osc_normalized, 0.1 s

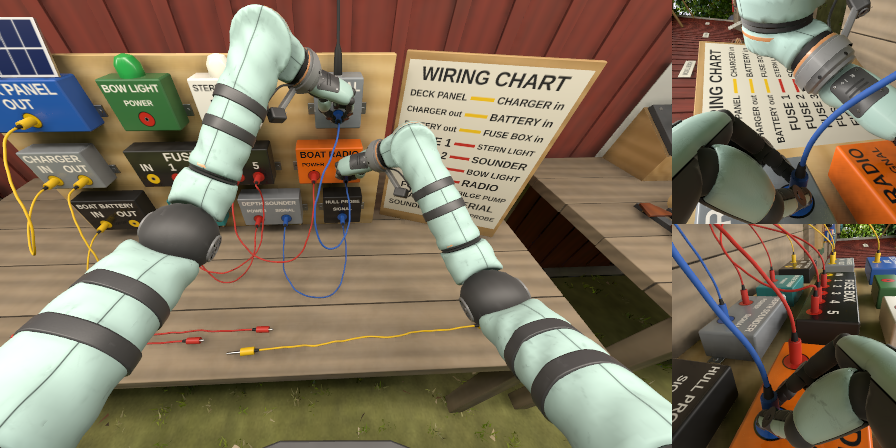R 666 -24 226, 65 8 -75, -4 100 7, 0, tips 15 31 104, 13 50 106, 6 38 53. L 664 -3 372, 63 -4 -78, -2 100 -7, 0, tips 14 -30 104, 14 -49 105, 6 -38 53. Base. Head 0 36. Camera 149 4 562, 72 0 -69, 0 -100 0

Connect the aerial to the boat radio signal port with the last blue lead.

[0.002, -0.002, 0.001, 0.047, 0.002, -0.003, 1.00, 0.000, 0.000, 0.000, 0.001, -0.006, -0.006, 0.000, 0.000, 0.000, 0.002, 0.002, -0.001, -0.056, 0.003, 0.005, 1.00, 0.000, 0.000, 0.000, 0.000, 0.000, 0.000, 0.000, 0.000, 0.000, 0.000, 0.000, 0.000, 0.000, 0.000]
